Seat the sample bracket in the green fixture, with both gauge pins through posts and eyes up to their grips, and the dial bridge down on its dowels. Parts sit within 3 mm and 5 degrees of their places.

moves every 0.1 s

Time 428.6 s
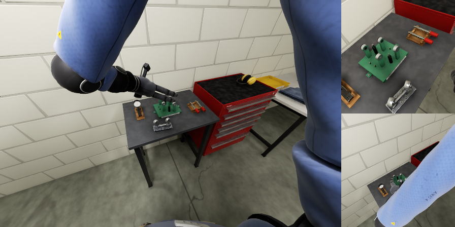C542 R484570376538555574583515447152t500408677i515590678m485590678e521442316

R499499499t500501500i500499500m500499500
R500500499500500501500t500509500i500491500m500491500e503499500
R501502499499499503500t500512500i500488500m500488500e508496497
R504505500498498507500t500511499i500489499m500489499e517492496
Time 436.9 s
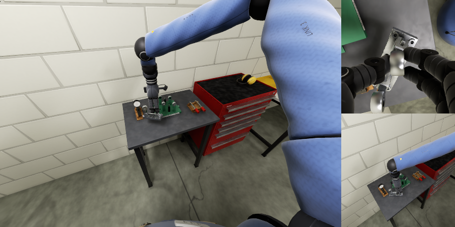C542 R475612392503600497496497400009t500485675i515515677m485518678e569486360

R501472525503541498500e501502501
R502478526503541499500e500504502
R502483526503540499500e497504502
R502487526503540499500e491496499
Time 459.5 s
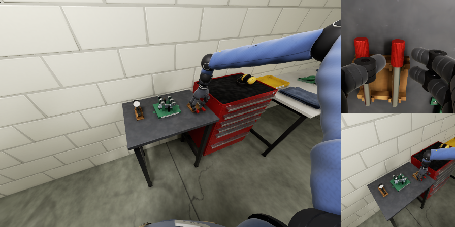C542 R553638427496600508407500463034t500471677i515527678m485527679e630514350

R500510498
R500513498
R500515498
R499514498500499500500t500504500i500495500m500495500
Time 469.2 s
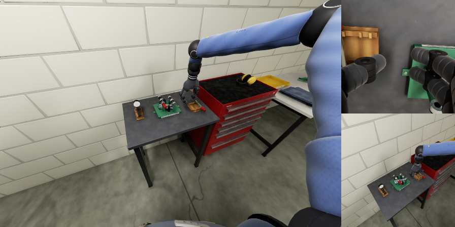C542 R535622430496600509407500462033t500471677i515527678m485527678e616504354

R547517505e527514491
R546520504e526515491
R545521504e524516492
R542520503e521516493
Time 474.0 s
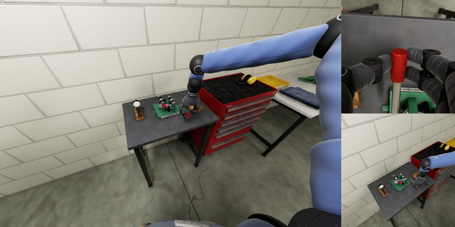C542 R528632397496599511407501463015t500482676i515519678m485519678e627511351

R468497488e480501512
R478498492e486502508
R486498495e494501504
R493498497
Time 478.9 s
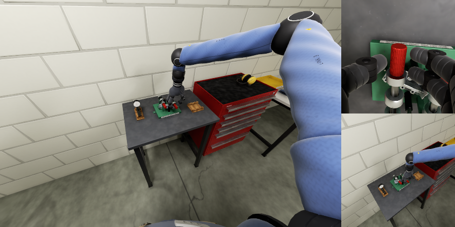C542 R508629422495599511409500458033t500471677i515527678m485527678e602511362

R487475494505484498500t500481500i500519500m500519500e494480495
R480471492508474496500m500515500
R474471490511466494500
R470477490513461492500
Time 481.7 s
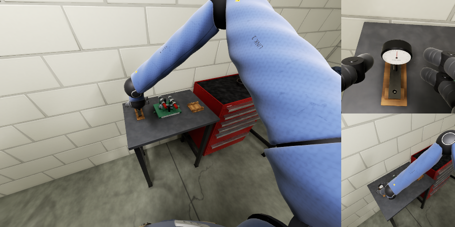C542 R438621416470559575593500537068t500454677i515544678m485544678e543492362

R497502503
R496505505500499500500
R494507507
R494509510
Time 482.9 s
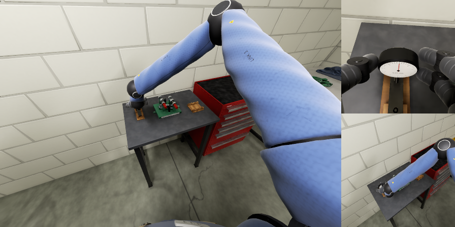C542 R434628425470559575593500537052t500462677i515537678m485537678e545505367

Rt500505500i500495500m500495500
Rt500500499i500501500m500495500
Rt500506498i500497499m500497499
Rt500516496i500489498m500490498
Rt500526492i500482495m500483495
Rt500526492i500481495m500481495
Rt500526492i500480495m500480495
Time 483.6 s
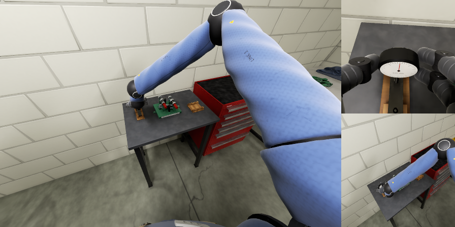C542 R434628425470559575593500537047t500465676i515535678m485534678e545505367

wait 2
R499496498
R499491498
R499482499
R500473499
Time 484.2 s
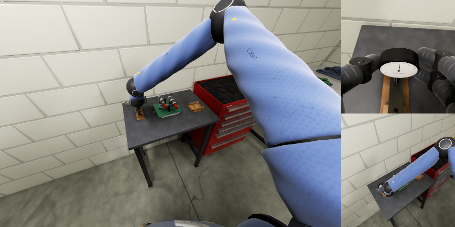C542 R434624425470559575593500537047t500465676i515535678m485534678e546503366

R503462499
R507456500
R515455503e523473489
R523461505e530476489
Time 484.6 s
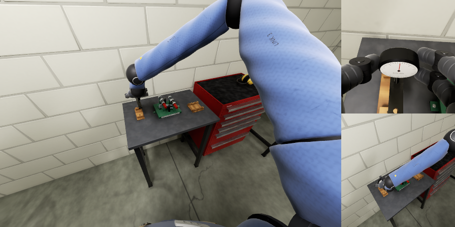C542 R439607426469558575593500538047t500465676i515535678m485534678e553492363

R533469509e539483491
R542478511e547490493
R548488512e551498495
R550493512e553501494
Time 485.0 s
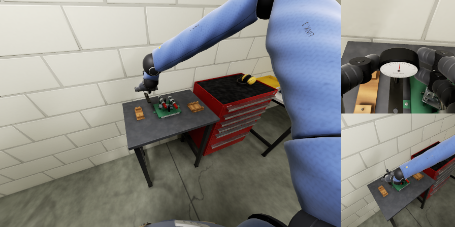C542 R458599431470559575593500537047t500465676i515535678m485534678e572486359

R550497512e553504493
R550497512e553506492
R549499512e552509491
R547501512e550513491
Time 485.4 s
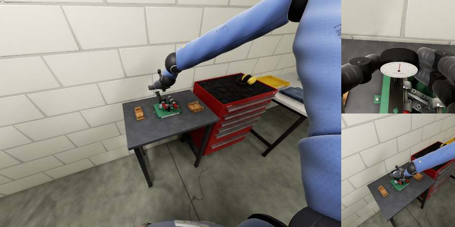C542 R479600437469558575593500538047t500465676i515535678m485534678e593487355

R539507509e551528496
R531512506e549544502
R520517504e537546505
R510517502e520534505
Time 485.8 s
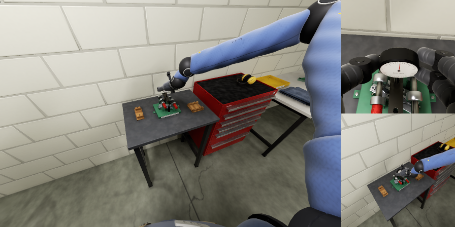C542 R491606440469559575593500538047t500465676i515535678m485534678e612501355

R502513499
R498506498
R498502497
hold
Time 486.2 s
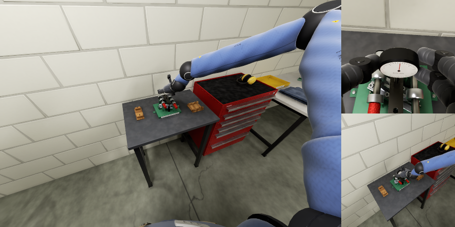C542 R491609440469558575593500538047t500465676i515535678m485534678e613506356

hold
hold
R499498498
R498500498501500499500
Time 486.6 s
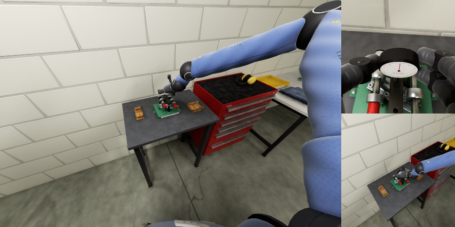C542 R491610440469558575593500538047t500465676i515535678m485534678e614506356

R498502497
R498504497
R499504497
R499505498501500500500
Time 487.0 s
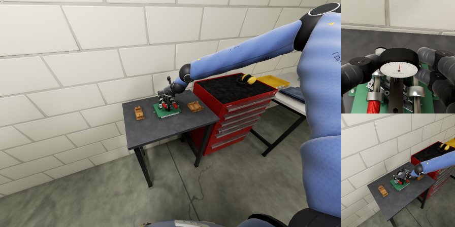C542 R491612440470558576593499538047t500465676i515535678m485534678e613507357

R499504498
R499502498
hold
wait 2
R499499498
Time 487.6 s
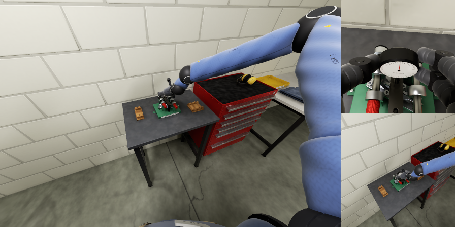C542 R491614440470558576593499538047t500465676i515535678m485534678e613508357

R499500498
R499502498
R499504499
R499505499
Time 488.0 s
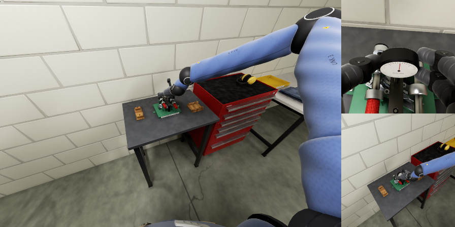C542 R491616440470558576593499538047t500465676i515535678m485534678e612510358

R499505498
R499503498t500525493i500479495m500479494
R499502498
hold
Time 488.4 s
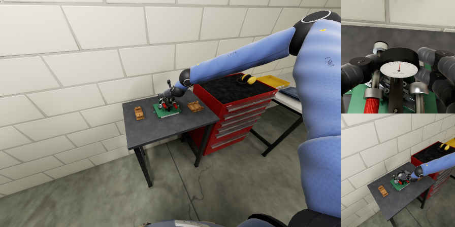C542 R491617440470557576593499538047t500465676i515535678m485534678e612511359

hold
R499502499t500513497i500489498m500489498
Rt500500499i500499500m500499500
Rt500499500i500501500m500501500
Rt500498500i500503500m500503500
Rt500497500i500503500m500504500
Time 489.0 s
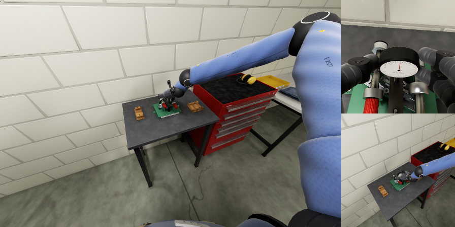C542 R491618440470557576593499538052t500462676i515538678m485536678e612512359

Rt500492500i500507500m500508500
Rt500492500i500508500m500507500
Ri500505500
hold
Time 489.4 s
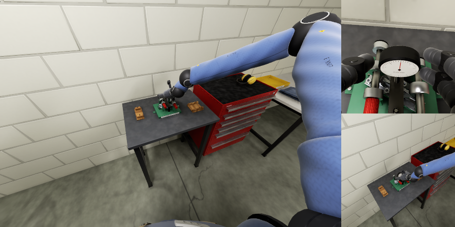C542 R491618440470557576593499538067t500454676i515545678m485544678e612512359

hold
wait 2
R500495496t500492500i500508500m500509500
R501490493t500484500i500516500m500517500
R503484488i500514500
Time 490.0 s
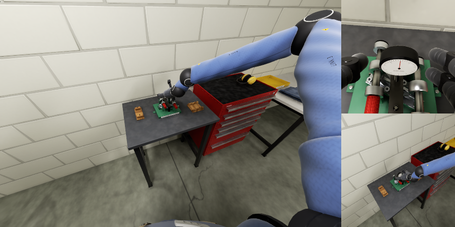C542 R492616438470557576593499538090t500443676i515556678m485555678e613511358

R505478484e508485491
R506471479t500497500
R507468476
R507470477
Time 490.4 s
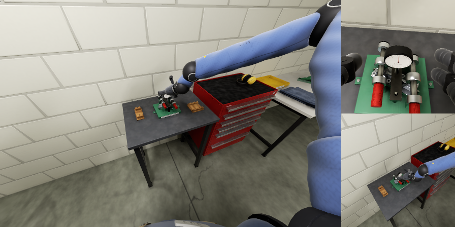C542 R495605429469557576593499538100t500438676i515560678m485560678e618503353

R506474481
R503482487
R501488492
hold
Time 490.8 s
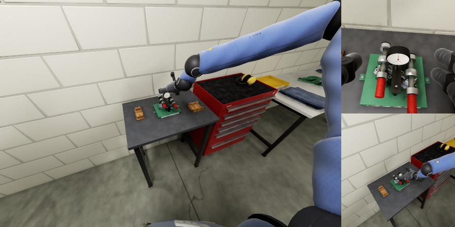C542 R497598425470557576593499538100t500438676i515560678m485561678e621498349

hold
hold
hold
hold
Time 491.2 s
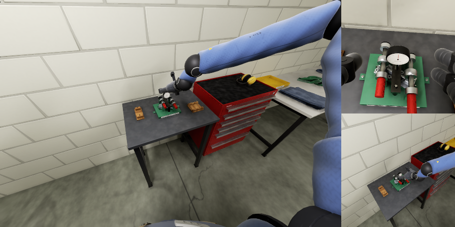C542 R497598425470558576593499538100t500438676i515560678m485561678e621497349

R499498498
hold
hold
hold
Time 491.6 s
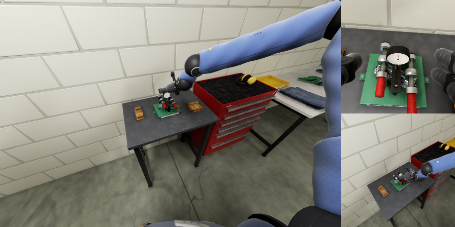C542 R497598425470558576593499538100t500438676i515560678m485561678e621497349

done
